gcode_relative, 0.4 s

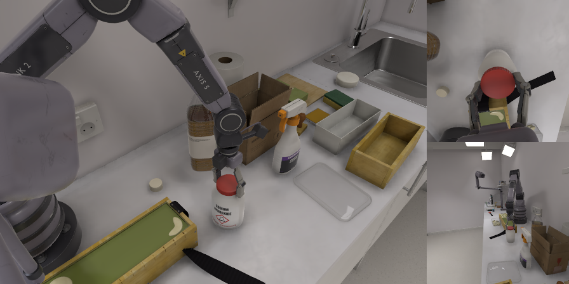R 384 -245 124, 2 -1 -100, 11 -99 2, 54. Camera 35 -593 678, 50 57 -66, 74 -67 -1

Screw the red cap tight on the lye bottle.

G91 G1 X0.0 Y0.0 Z0.0 A0.0 B0.0 C0.0 S77.0
